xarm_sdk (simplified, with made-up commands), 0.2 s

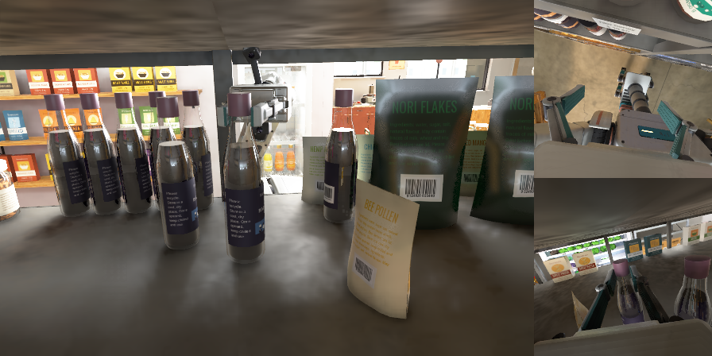R 699 -566 1668, 97 -24 -1, -24 -97 1, 31. L 327 217 1437, 0 0 -100, 0 -100 0, 144. Camera 1150 -567 1725, -95 7 -31, 8 100 -2
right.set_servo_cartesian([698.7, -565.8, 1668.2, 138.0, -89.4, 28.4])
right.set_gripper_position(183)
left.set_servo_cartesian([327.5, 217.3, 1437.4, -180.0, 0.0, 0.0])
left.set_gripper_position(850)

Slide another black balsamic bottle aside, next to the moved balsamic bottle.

right.set_servo_cartesian([711.9, -606.9, 1668.7, 8.4, -89.8, 147.0])
right.set_gripper_position(158)
left.set_servo_cartesian([327.2, 217.6, 1437.4, -180.0, 0.0, 0.0])
